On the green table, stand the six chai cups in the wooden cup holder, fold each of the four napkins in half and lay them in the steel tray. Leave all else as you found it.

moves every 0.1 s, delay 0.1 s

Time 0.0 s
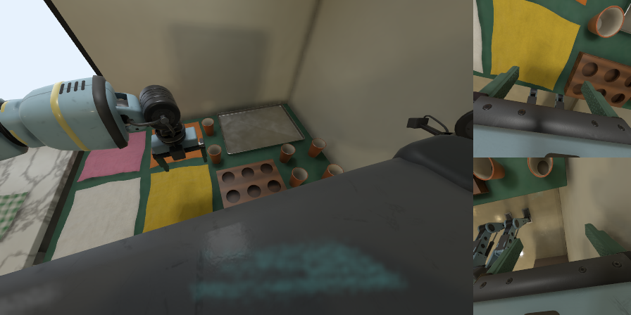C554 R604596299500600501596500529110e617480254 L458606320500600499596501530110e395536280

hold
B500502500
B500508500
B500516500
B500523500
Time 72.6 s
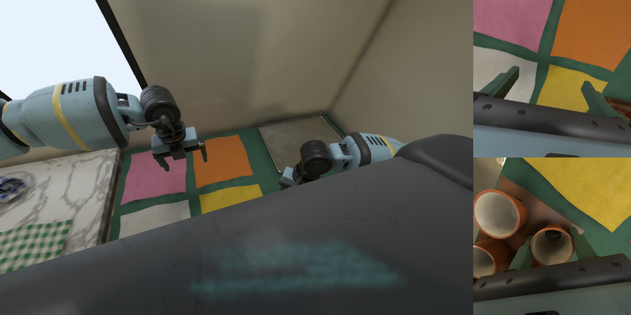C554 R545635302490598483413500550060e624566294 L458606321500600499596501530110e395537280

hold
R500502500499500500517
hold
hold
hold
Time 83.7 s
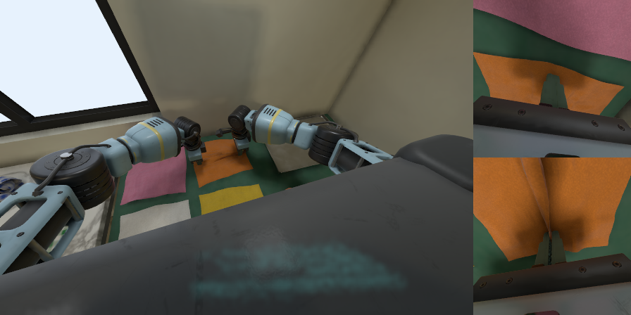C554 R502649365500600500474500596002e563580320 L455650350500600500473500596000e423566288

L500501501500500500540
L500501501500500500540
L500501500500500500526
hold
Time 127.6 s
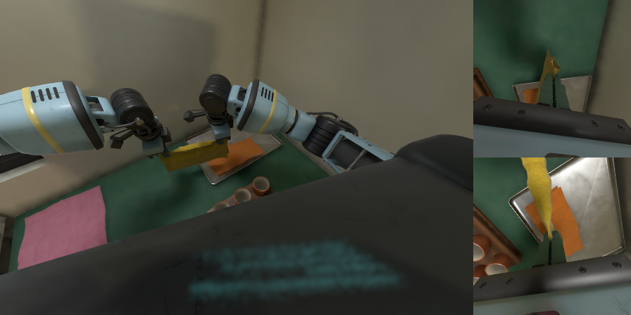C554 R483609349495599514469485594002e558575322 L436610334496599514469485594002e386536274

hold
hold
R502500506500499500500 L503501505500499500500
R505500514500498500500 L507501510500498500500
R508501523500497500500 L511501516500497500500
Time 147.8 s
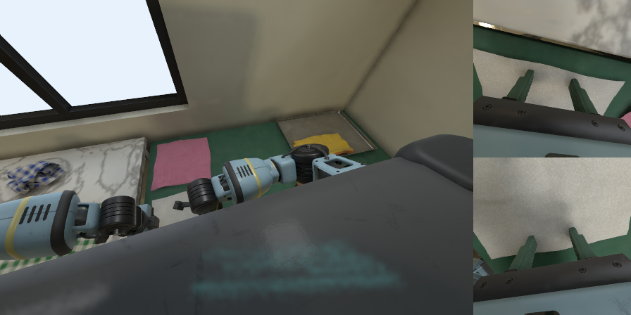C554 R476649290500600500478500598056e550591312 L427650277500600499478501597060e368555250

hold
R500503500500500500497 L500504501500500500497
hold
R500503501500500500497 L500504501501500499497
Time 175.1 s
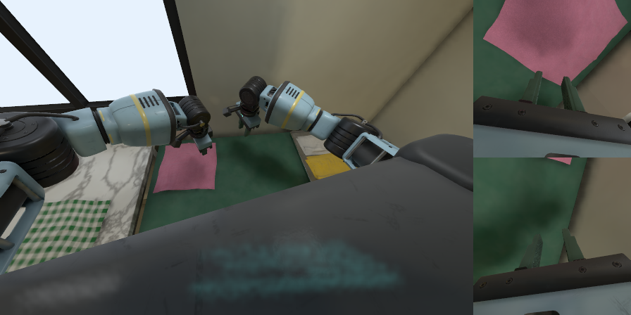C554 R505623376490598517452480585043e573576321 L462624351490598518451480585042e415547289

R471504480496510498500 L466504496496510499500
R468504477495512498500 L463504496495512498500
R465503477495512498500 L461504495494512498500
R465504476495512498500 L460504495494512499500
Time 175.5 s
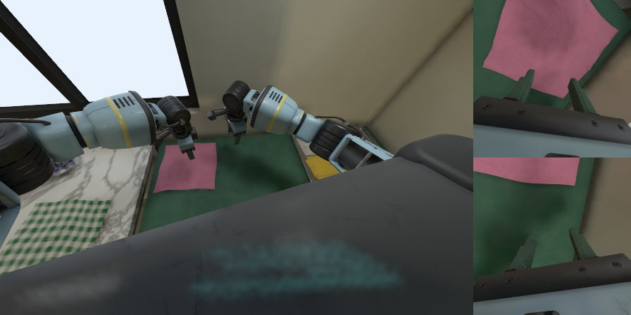C554 R494624368494599512464486592058e563578321 L449625349494599513464486592061e405548285

R466504476495512498500 L461504496495512499500
R467505477495511498500 L462504496495512498500
R467506478495511499500 L462506496495511499500
R470508481496510499500 L466508496496509499500
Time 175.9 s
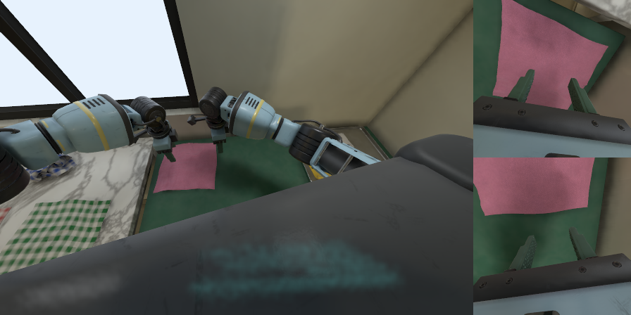C554 R478626357498600505481495598058e548579319 L431627347498600505481495598061e396549280

R477513485497507499500 L474513497497507499500
R484518490498504499500 L482518499498504500500
R490522495 L489522500499502500500
R493523497 L492524500
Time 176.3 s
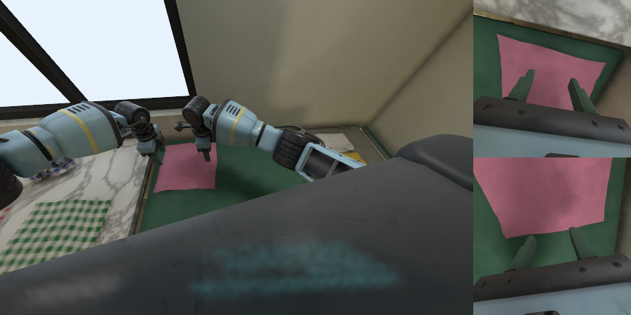C554 R469631351500600500491500600058e537580316 L421632346500600501491499600061e393553278

R495520498 L494520500
R496514499 L496514500
R498507499 L498507501
R499503499 L500503500
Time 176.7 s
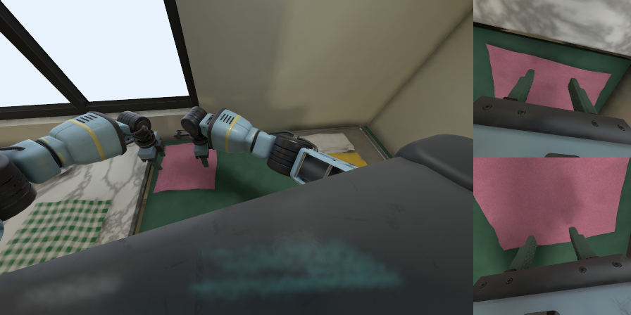C554 R466640350500600500492500600058e533582313 L417640346500600500492500600061e395558278

hold
hold
R502505501500501500500 L501505500
R505511503 L503511500500501500500
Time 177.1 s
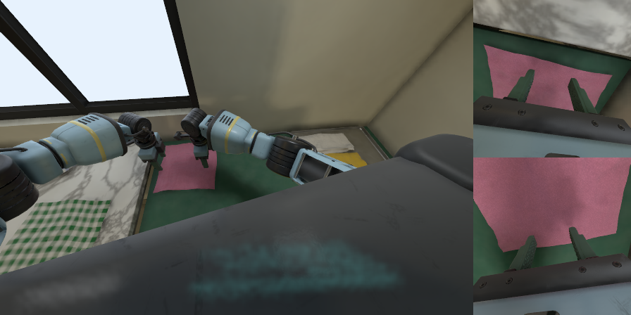C554 R465641350500600500492500600058e533583313 L417642346500600500492500600061e395558278

R506514504500502500500 L503514501500502500500
R505512504500502501500 L502513501
R503509502 L502510500500501500500
R502507501 L501507500
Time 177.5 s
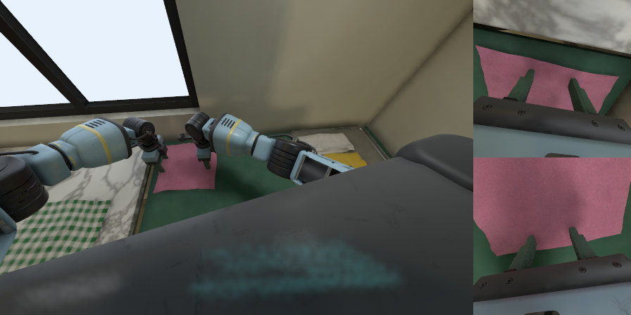C554 R467646351500600500494500600058e534584312 L418647346500600500494500600061e397561278

R500505500 L500505501
R500505500 L500506500
R500505500 L500506500
R500505500 L500505500
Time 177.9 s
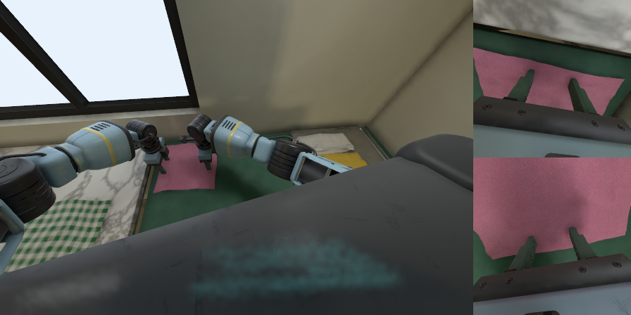C554 R468649351499600500495500600058e534585312 L418650346500600500494500600061e398563279

hold
L500503500500500500497
L500503500500500500490
L500503500500500500504
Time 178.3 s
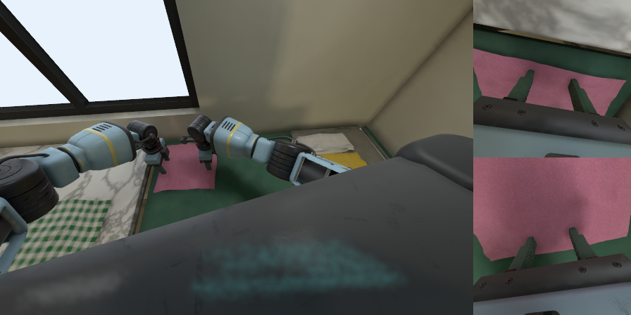C554 R468649351500600500495500600058e533585312 L418650346500600500494500600059e399563279

L500503501501500500509
hold
L500503500500500500500
hold
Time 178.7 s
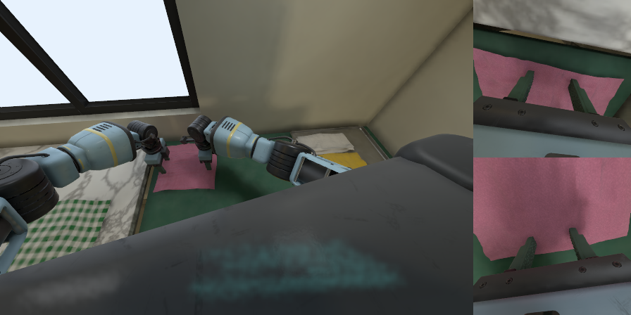C554 R468649351500600500495500600058e533585311 L418650346500600500495500600060e399563279

hold
R500502500500500500497 L500503500501500500497
hold
R500503500500500500497 L500503500500500500497
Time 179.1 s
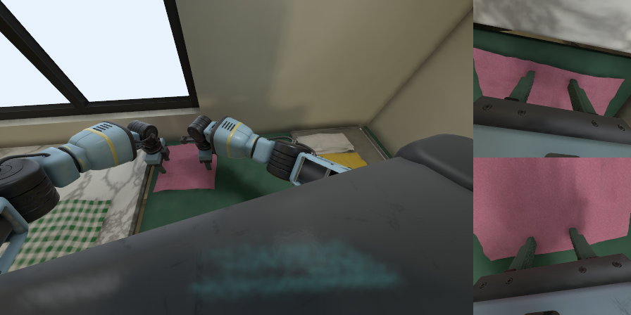C554 R468649351500600500495500600057e533585312 L418650346499600500495500600058e399563279

hold
R500503501500500500497 L500503501501500500497
hold
R500503500500500500497 L500503501500500499497
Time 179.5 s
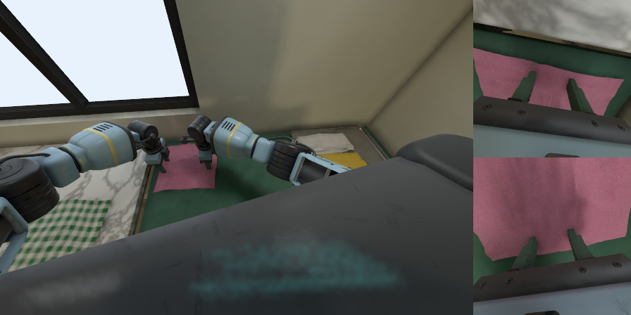C554 R468649351500600500495500600052e533585312 L418650346499600500495500600053e399563279

hold
R500503501500500500497 L500503501501500500497
hold
R500503501500500500497 L500503501500500500497
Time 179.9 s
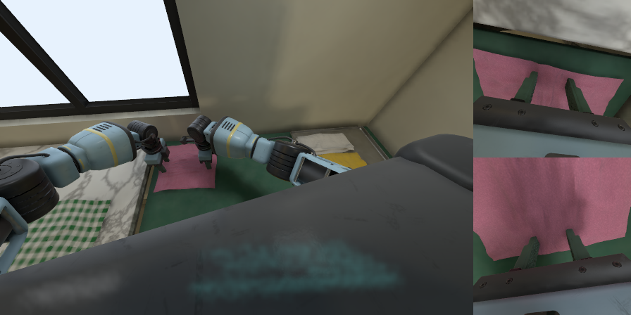C554 R468649351500600500494500600048e533585312 L418650346500600500494500600048e399563279

hold
R500503501500501500497 L500503501501500500497
hold
R500503500500500500497 L500503501500500500497
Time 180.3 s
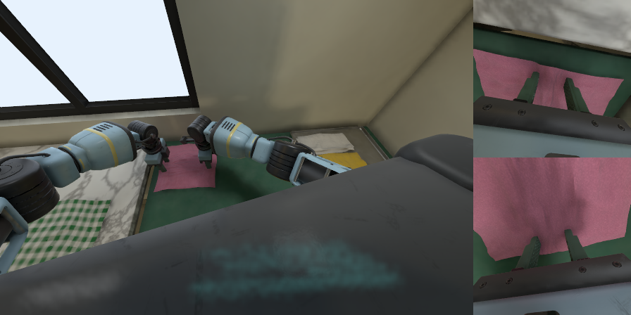C554 R468649351500600500495500600043e533585312 L418650346499600500494500600043e399563279

hold
R500503500500500500497 L500503501501500499497
hold
R500503501500500500497 L500503501500500500497
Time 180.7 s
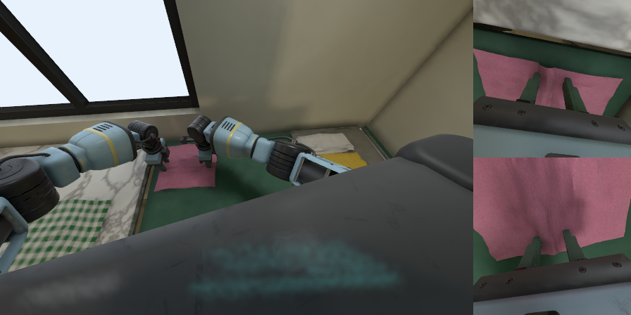C554 R468649351500600500495500600038e533585311 L418650346499600500494500600039e399563279

hold
R500503501500500500497 L500503501500500500497
hold
R501503500500500500497 L499503500501500500497
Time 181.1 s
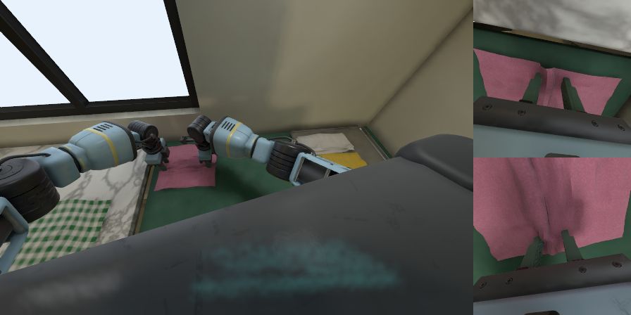C554 R467649351500600500495500600033e533585311 L418650346499600499494501600034e399563280

hold
R501503501500500500497 L499503501500500500497
hold
R500503501500500500497 L500503501500500500497
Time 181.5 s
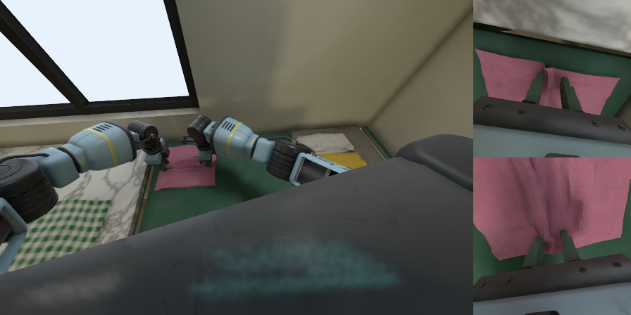C554 R468649351499600500495500600029e533585312 L418650346499600500494500600029e399563279

hold
R501503501500500500497 L500503500500500500497
hold
R501503501500500499497 L500503500501500499497
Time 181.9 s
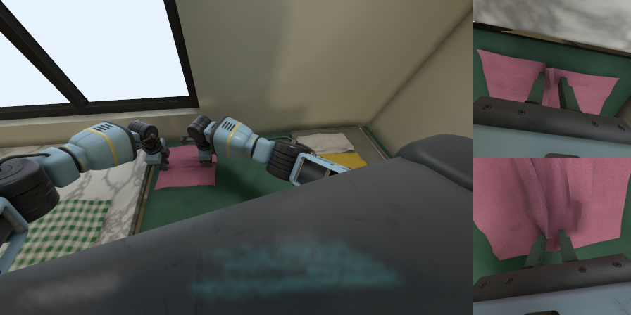C554 R468649351499600500495500600024e533585311 L418650346499600499494500600024e399563279

hold
R500503500500500500497 L499503501500500500497
hold
R501503500500500500497 L500503501500500500497
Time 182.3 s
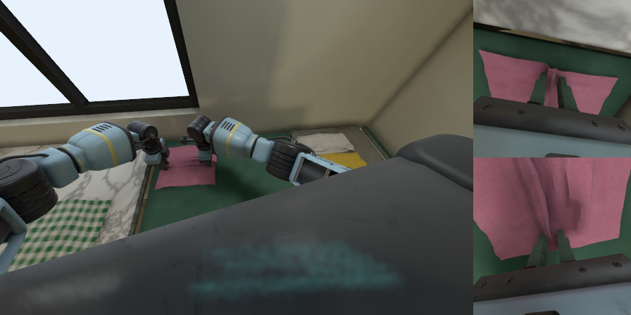C554 R468649351500600500495500600019e533585312 L418650346500600500494500600019e399563279

hold
R501503501500500500497 L500503501500500500497
hold
R500503501500500500497 L500503501500501500497
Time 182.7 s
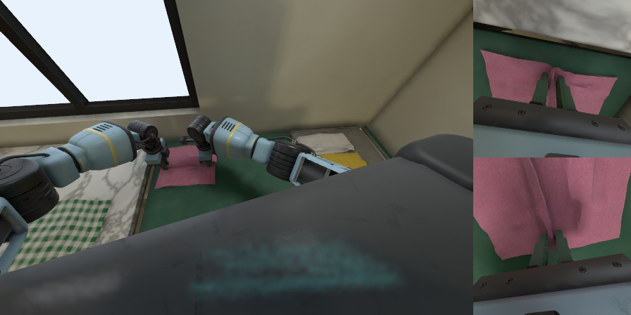C554 R468649351500600500495500600014e533585311 L418650346500600500494500600015e399563279

hold
R501503502500500500497 L499503500501500500497
hold
L499503501500500499497
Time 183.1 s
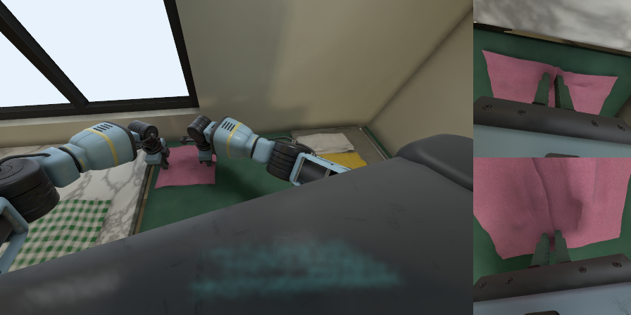C554 R468649351499600500494500600011e533585312 L418650346499600500495500600011e399563279

R500503501
L500503501500500500497
hold
hold
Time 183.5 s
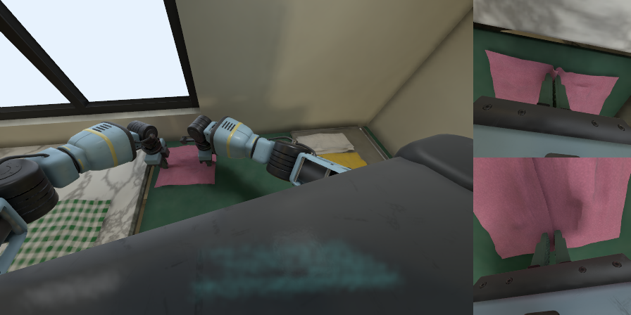C554 R468649351499600500494500600010e533585312 L418650346500600500495500600002e399563279

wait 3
R500503501500501500497
hold
hold
R500504501500500499497
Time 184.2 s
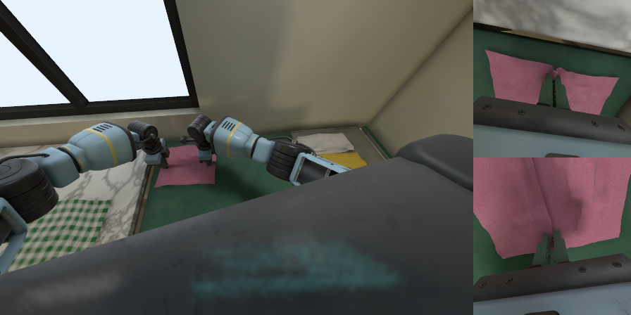C554 R468649351499600500495500600008e533585312 L418650346500600500495500600002e399563279

hold
hold
hold
R500499501 L499497501
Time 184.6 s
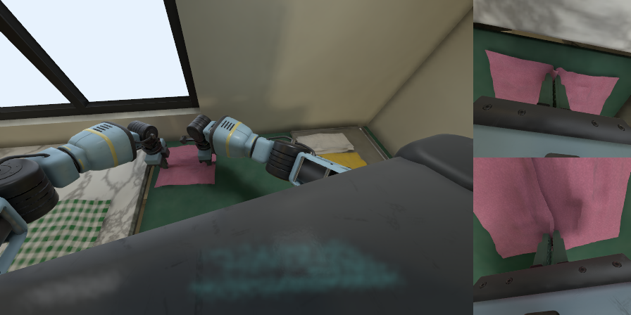C554 R467649351500600500495500600006e533585312 L418650346499600500495500600002e399563279

R501493501 L499491501
R500487501 L500485501
R500483500501500500497e506493506 L500482500
R500482499 L500481500
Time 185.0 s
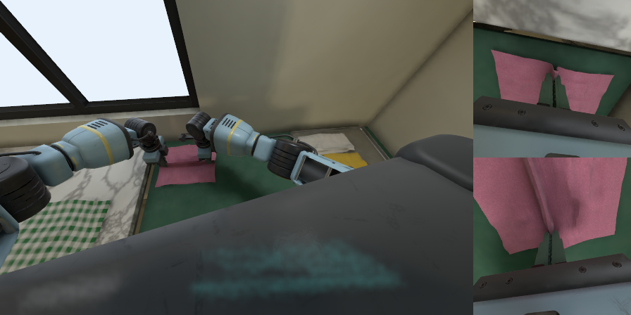C554 R468645351500600500495500600002e534584312 L418646346500600500495500600002e397561278

R501483500 L500483500
R501483500499500500505 L500483500
R500483500 L500483499
R501483500 L500483499e496487500
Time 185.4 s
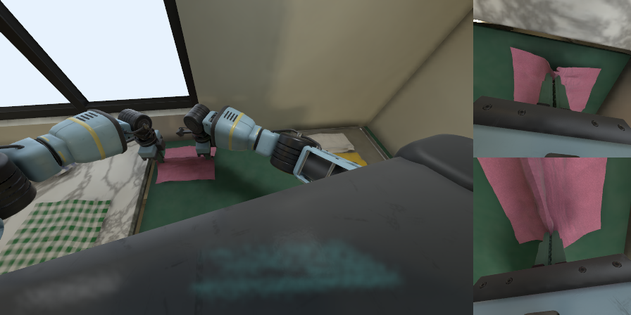C554 R468638351500600500495500600002e536582314 L418639346500600500495500600002e395557278

R502483500 L501483500
R503480500 L503480500
R504478500 L505478499
R505475500 L505475500
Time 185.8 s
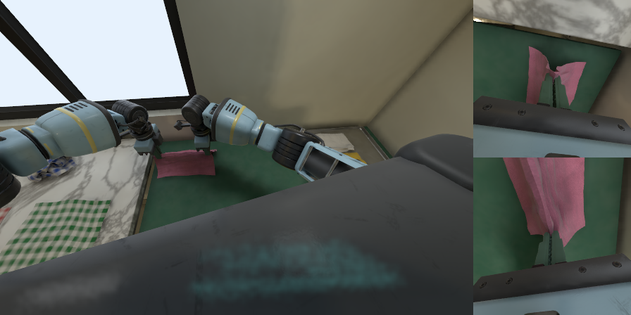C554 R469629351500600500495500600002e537579316 L419629346500600500495500600002e393551278

R506475499 L506475499
R508477500500499500500 L508477499500499500500
R511480501501498500500 L511480498501498500500
R516484502503496501500 L517483496503496501500
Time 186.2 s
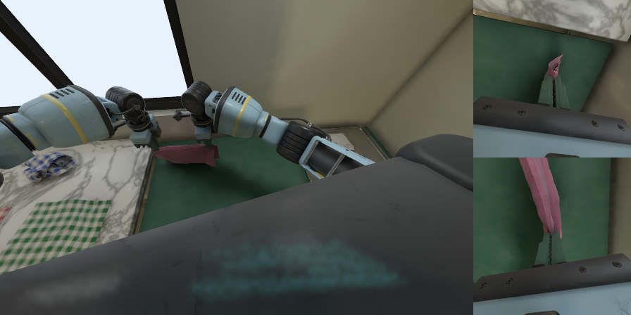C554 R472618351500600501494499600002e540577319 L422619346500600501493499600002e392546278

R522487503505494501500 L523487494505494501500
R526490503507492501500 L528490493507492501500
R527492504508491501500 L530492493508491501500
R527493504507491501500 L529493493507492501500
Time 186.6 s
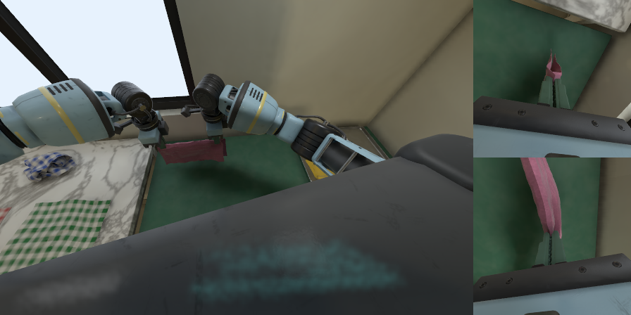C554 R481612353497600510484490598002e551577321 L432613343498600509484491598002e391541277

R525494504506492501500 L527493493507492501500
R520495503505494501500 L522495495506493501500
R514496502504496500500 L515497496504496500500
R507498501502497500500 L508498498502498500500
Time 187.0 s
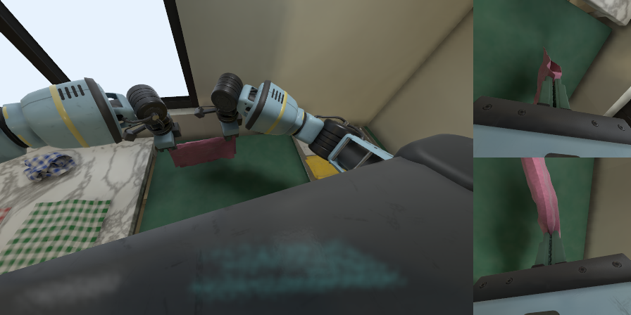C554 R491610354494598518474481595002e564577321 L443611341494598518474481595002e392539278

hold
hold
hold
hold
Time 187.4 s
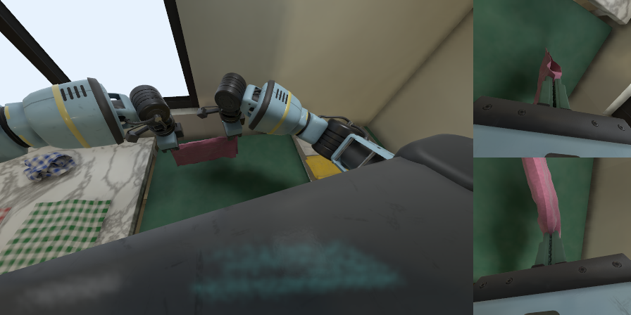C554 R492609354494598519473480594002e566577321 L444610340494598519473480594002e393538279

hold
hold
hold
hold
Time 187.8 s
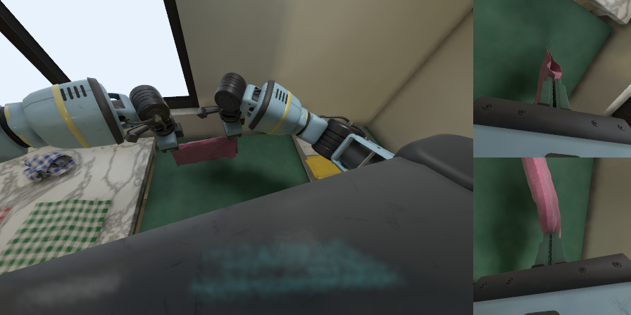C554 R492609354494598519473480594002e566577321 L444610341494598519473480594002e393539279

hold
hold
hold
B500499499
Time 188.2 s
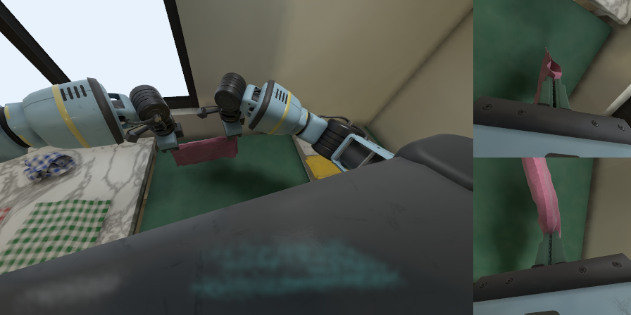C554 R492609354494598519473480594002e566577321 L444610341494598519473480594002e393539279

B500495495
B501490490
B501485485
B501481481
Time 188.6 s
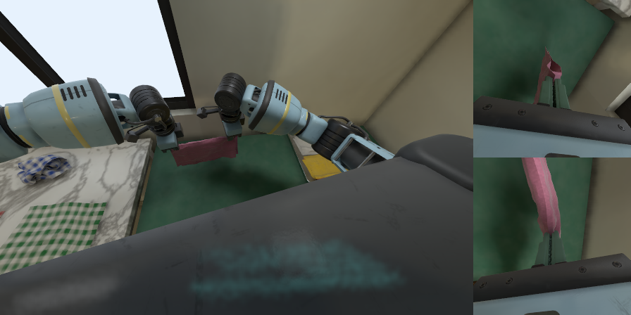C554 R492609354494598519473480594002e567577321 L444610341495598519473480594002e394539279

B501477477
B501473473
B502470470
B502468467
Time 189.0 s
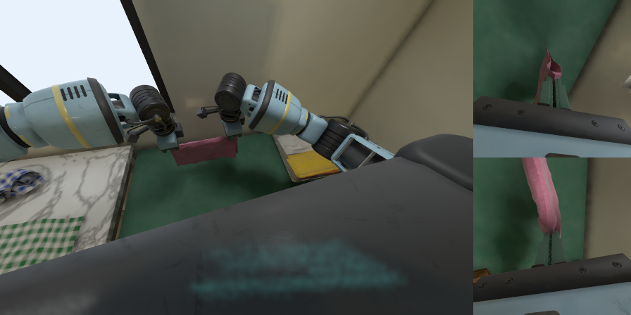C554 R492609354494598519473480594002e564577321 L444610341494598519473480594002e391539277

B501466464
B501463462
B501462462
L501500500 B502462462
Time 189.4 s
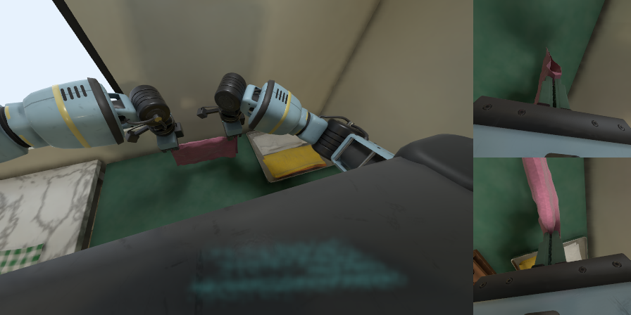C554 R492609354494598519473480594002e563577321 L444610341494598519473480594002e391539277

B502463462
B502464463
B501465464
B501467467
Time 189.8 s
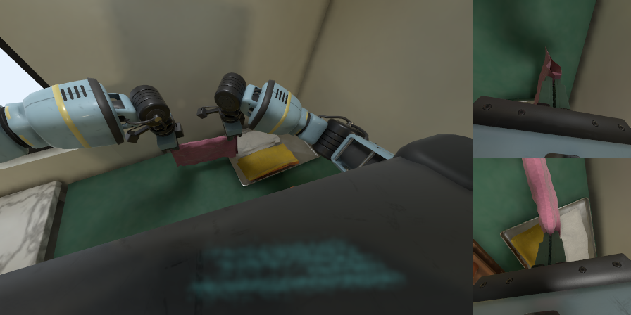C554 R492609354494598519473480594002e563577321 L444611340494598519473480594002e391539276

B501470470
B501473473
B501477476
B501482481
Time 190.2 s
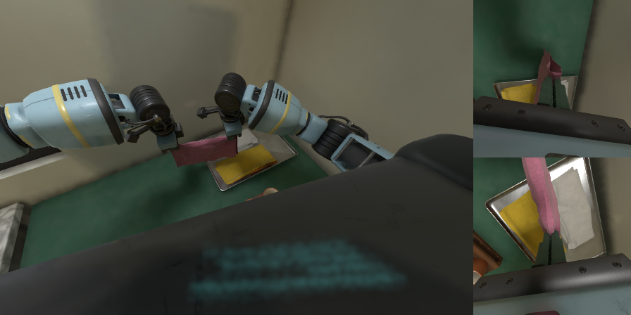C554 R492609354494598519473480594002e564577321 L444611340494598519473480594002e391539277

B501486486
B501490490
B501495495
hold
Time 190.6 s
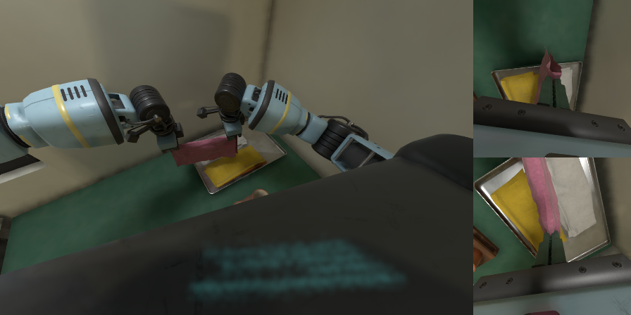C554 R492609354494598519473480594002e565577321 L444610340494598519473480594002e392539278

hold
hold
hold
hold
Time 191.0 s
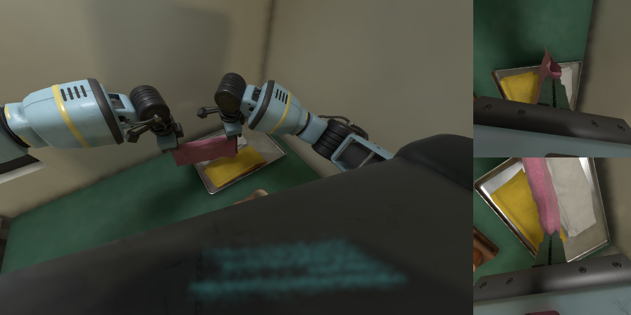C554 R492609354494598519473480594002e566577321 L444610341494598519473480594002e393539279

hold
hold
hold
R501500507501499500500 L501500505501499501500
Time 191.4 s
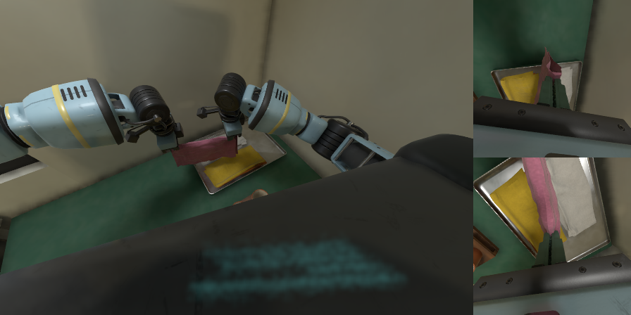C554 R492609354494598519473480594002e566577321 L444611341494598519473480594002e393539279

R501500516503498501500 L503500512503497501500
R502501526505496502500 L505501519505496502500
R503501532506495503500 L507501523506495502500
R504501536507494503500 L508500526506494502500
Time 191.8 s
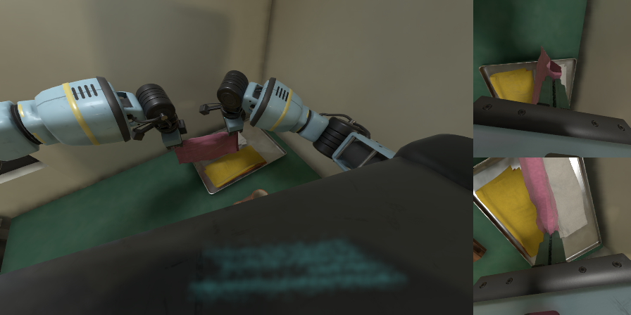C554 R493610362492597523469475592002e567576322 L446611346491597524469474592002e396539281

R504500537507494503500 L507500527507494503500
R503500537507494503500 L507501527507494503500
R502500537507494503500 L506501526507494502500
R500503535507495502500 L503502526506495502500
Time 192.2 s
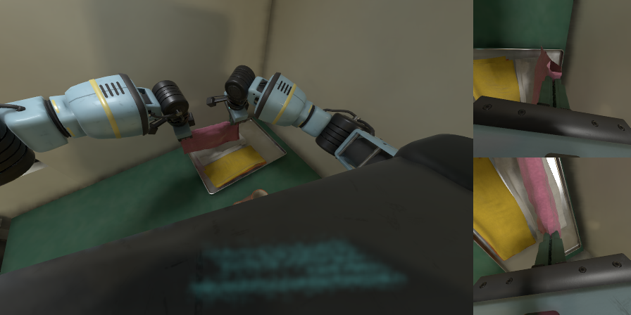C554 R494610378485594532462465586002e568574322 L449611358485594532462465586002e405540286

R497504533506496502500 L500504525506496503500
R494506531505496503500 L498506525505496503500
R493505531505496503500 L497506525505496502500
R493506531505496502500 L497506525505496502500
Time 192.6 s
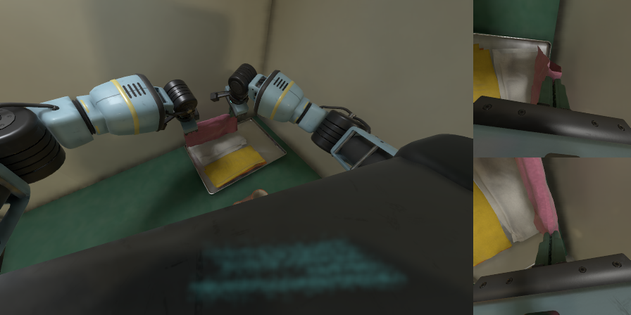C554 R493612392479590538458457580002e564572323 L449613369479590538458457580002e414543289

R493506530505496502500 L497506524504496502500
R494508524504497502500 L498508519503497502500
R496509517502498502500 L498510513503498502500
R497513508501499501500 L499512507
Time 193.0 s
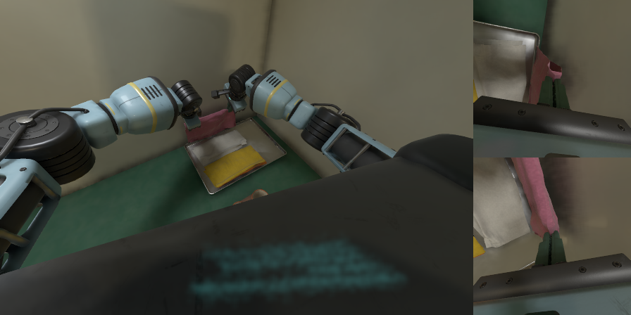C554 R490615404475587542455451575002e557570324 L447616378475587541455452575002e423547291

R499515502 L500515502
R502515496 L502514497500500499500
R504511493499500500500 L504511493499500499500
R507508490498500499500 L506507490498500499500
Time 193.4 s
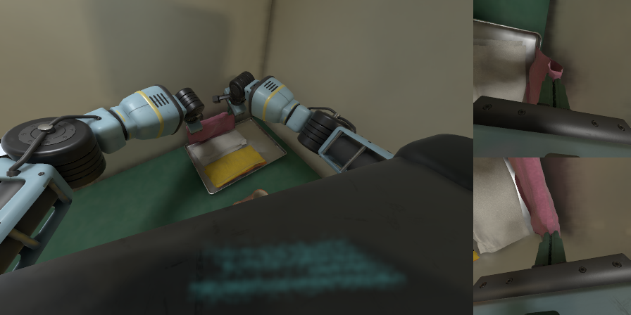C554 R490621404474587542455451575002e555572323 L448622378475587542455451575002e426551291

R508505487497500498500 L508505488498500499500
R509504486497500498500 L509504487498500498500
R508505486 L508505486497500498500
R509507487498500499500 L508506486
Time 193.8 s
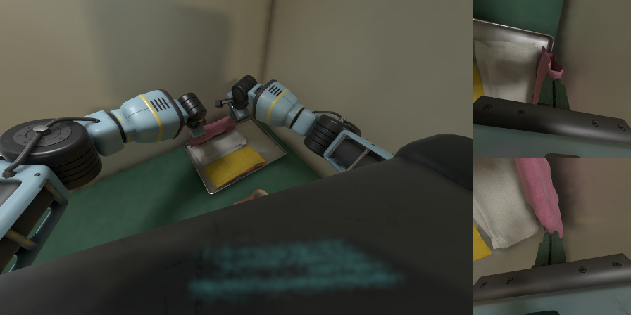C554 R494623399476589539454455576002e560575322 L451624373477589539454454576002e424552291

R508508487497500498500 L509508486498500499500
R509509486497500498500 L509509487497500499500
R508509486498500499500 L508509487497499498500
R508508488498500499500 L508508488
